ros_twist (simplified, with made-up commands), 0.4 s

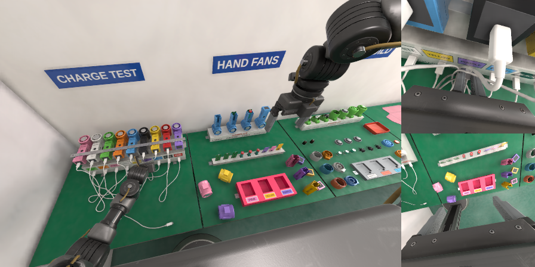R 416 -358 479, 0 0 -100, 1 -100 0, 110. L 609 221 50, 68 1 -73, 2 -100 0, 13. Base. Camera 128 -14 837, 64 -12 -76, -18 -98 0

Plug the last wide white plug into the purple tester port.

right_twist: {linear: {x: 0.001, y: 0.000, z: 0.000}, angular: {x: 0.00, y: 0.00, z: 0.00}}
right_gripper: {position: 0.110}
left_twist: {linear: {x: 0.002, y: -0.001, z: 0.000}, angular: {x: 0.00, y: 0.00, z: -0.02}}
left_gripper: {position: 0.029}
cmd_vel: {linear: {x: -0.001, y: 0.000}, angular: {z: 0.002}}
